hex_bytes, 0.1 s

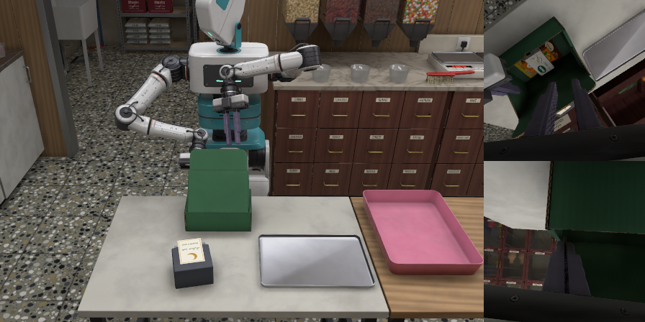R -177 964 1438, -6 40 -92, 99 -7 -9, 2. L -26 802 1530, 8 81 -58, 90 -31 -30, 24. Base. Camera 1072, 0 50 87, 100 -1 0

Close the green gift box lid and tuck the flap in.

800800800800800800FF37958557AD8377EA8FE909800800800
